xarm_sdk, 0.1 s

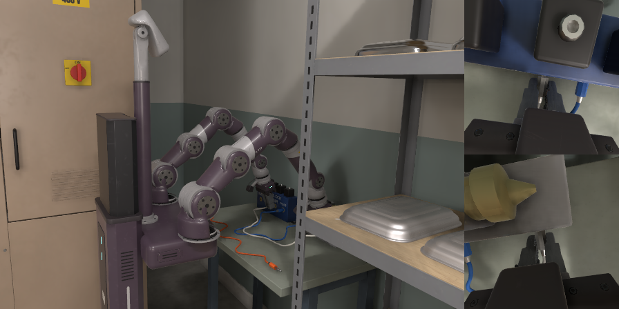R 577 -176 60, 33 1 -94, 4 -100 0, 15. L 565 184 59, 33 1 -94, 3 -100 0, 15. Base. Camera -388 -1245 607, 46 87 -18, 89 -46 2
right.set_servo_cartesian([577.1, -175.6, 60.0, 180.0, -19.2, 2.4])
right.set_gripper_position(132)
left.set_servo_cartesian([565.0, 184.3, 59.3, -179.9, -19.1, 1.8])
left.set_gripper_position(132)
base.move(0.0, 0.0, 0.0)

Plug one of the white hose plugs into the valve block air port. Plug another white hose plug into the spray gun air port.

right.set_servo_cartesian([592.9, -175.3, 62.2, 179.9, -21.1, 2.6])
right.set_gripper_position(0)
left.set_servo_cartesian([582.6, 184.3, 62.5, -180.0, -21.0, 1.8])
left.set_gripper_position(0)
base.move(0.4, 0.0, 0.0)
